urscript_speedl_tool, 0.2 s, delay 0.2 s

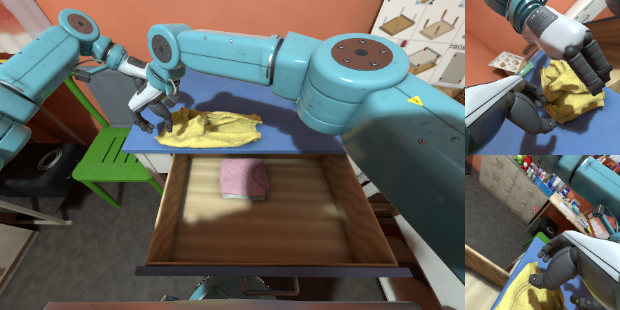R -201 334 325, 4 100 -1, -100 4 7, 39, tips 15 20 124, 21 73 125, 4 74 125. L -212 332 433, 14 99 1, -99 14 -6, 38, tips 15 -21 124, 21 -73 125, 4 -74 125. Base. Head 0 55. Camera 1181, 0 82 57, 100 0 0

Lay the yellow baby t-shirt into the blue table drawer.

speedl(in_tool([0.000, 0.000, 0.000, 0.00, 0.00, 0.00]), a=5) # right
rq_move(153) # right
set_thumb([0.000, 0.000, 0.000]) # right
set_index([0.000, 0.000, 0.000]) # right
set_middle([0.000, 0.000, 0.000]) # right
speedl(in_tool([0.000, 0.000, 0.000, 0.00, 0.00, 0.00]), a=5) # left
rq_move(154) # left
set_thumb([0.000, 0.000, 0.000]) # left
set_index([0.000, 0.000, 0.000]) # left
set_middle([0.000, 0.000, 0.000]) # left
set_base([0.000, 0.000, 0.00])
set_head([0.00, 0.00])
